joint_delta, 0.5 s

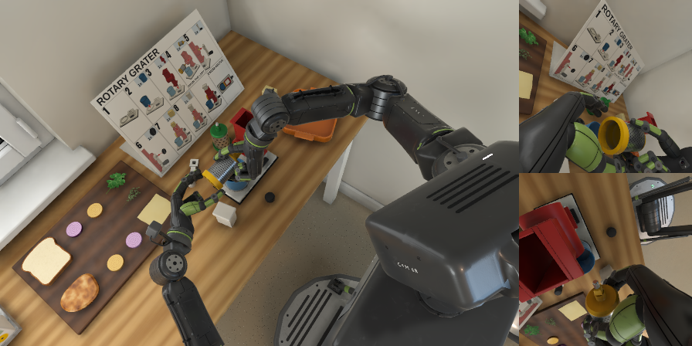R joints 57 39 -56 111 69 -83 -146, 503 -91 198, 70 52 -49, -54 -6 -84, 44, tips 16 17 124, 24 75 125, 6 77 125, -10 43 56, -22 42 51. L joints 23 16 -25 92 80 -47 48, 510 -28 191, -17 -98 -5, -94 15 29, 80, tips 15 1 124, 23 -95 125, 6 -95 125, -10 -40 66, -21 -39 60. Torso joints 430. Base. Camera 132 189 1003, 32 -34 -88, -80 -59 -6

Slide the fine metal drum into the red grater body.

R500500500500500500500485t501529492i499487497m500484496r500500500l500500500 L500497497501494502505488t500494500i500506500m500505500r500500500l500500500 B500500500
